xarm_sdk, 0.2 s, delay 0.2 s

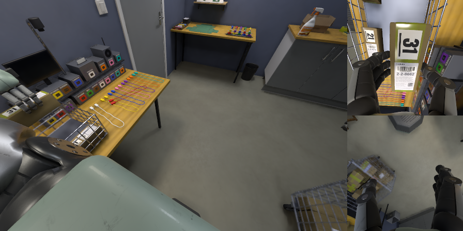R 441 -306 393, -1 0 -100, 48 88 0, 126, tips 0 -75 145, 23 74 147, 0 74 147, -23 74 147. L 159 751 262, 0 1 -100, -11 99 0, 63, tips 0 42 145, 23 -38 146, 0 -38 146, -23 -38 146. Base. Head 29 49. Camera 123 38 615, 58 32 -75, 48 -88 0
right.set_servo_cartesian([440.7, -306.1, 393.0, -180.0, -0.4, 151.3])
right.set_gripper_position(850)
right.move_thumb(0.0, -75.3, 145.1)
right.move_index(23.0, 73.6, 146.7)
right.move_middle(0.0, 73.6, 146.7)
right.move_ring(-23.0, 73.6, 146.7)
left.set_servo_cartesian([158.8, 750.9, 261.6, 179.7, 0.2, -173.5])
left.set_gripper_position(426)
left.move_thumb(0.0, 42.5, 144.8)
left.move_index(23.0, -38.4, 146.5)
left.move_middle(0.0, -38.4, 146.4)
left.move_ring(-23.0, -38.4, 146.3)
base.move(0.0, 0.0, 0.0)
head.move(28.6, 48.7)

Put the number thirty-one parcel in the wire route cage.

right.set_servo_cartesian([438.5, -304.8, 394.4, -180.0, -0.3, 151.3])
left.set_servo_cartesian([158.6, 753.2, 248.0, 178.7, 0.4, -173.5])
left.set_gripper_position(326)
left.move_thumb(0.0, 27.8, 142.9)
left.move_index(23.0, -30.2, 145.5)
left.move_middle(0.0, -30.3, 145.4)
left.move_ring(-23.0, -30.3, 145.2)
